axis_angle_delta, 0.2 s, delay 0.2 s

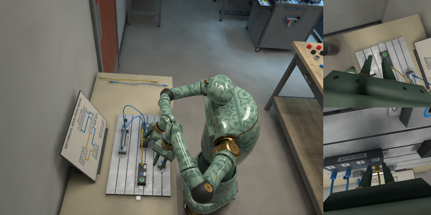R 529 59 79, 57 7 -82, -11 99 0, 28. L 453 307 221, 28 36 -89, 85 -52 6, 28. Base. Camera 512 920 1324, -5 -67 -74, -100 -2 8

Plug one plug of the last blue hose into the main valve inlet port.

right position: -0.3 0.0 0.5; rotation: -0.33 0.91 0.24 0.1
left position: 0.0 -0.3 -0.1; rotation: -0.38 0.02 -0.93 1.4
base: 0.0 0.0 0.0
